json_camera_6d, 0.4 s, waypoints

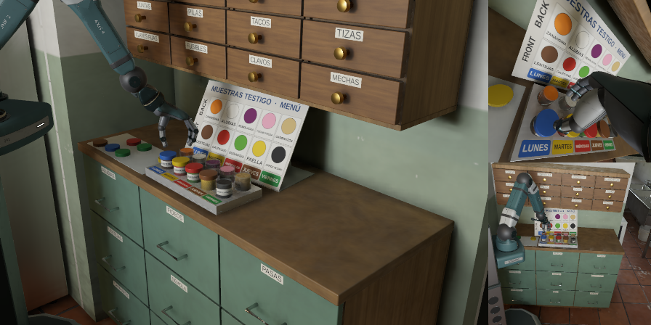R -202 -63 1579, 1 92 39, 96 -12 26, 58, tips 15 10 124, 21 83 125, 4 83 125. Base. Camera 1500, 0 -92 -38
{"arm": {"position": [-0.202, -0.063, 1.579], "rotation": [-0.284, -0.372, 0.884, 0.959, -0.122, 0.257], "gripper": 0.058, "thumb": [0.015, 0.010, 0.124], "index": [0.021, 0.083, 0.125], "middle": [0.004, 0.083, 0.125]}, "base": [0.000, 0.000, 0.000]}

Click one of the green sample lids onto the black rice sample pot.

{"arm": {"position": [-0.295, -0.082, 1.723], "rotation": [-0.584, -0.311, 0.750, 0.812, -0.229, 0.537], "gripper": 0.058, "thumb": [0.015, 0.011, 0.124], "index": [0.021, 0.083, 0.125], "middle": [0.003, 0.082, 0.125]}, "base": [0.000, 0.000, 0.000]}
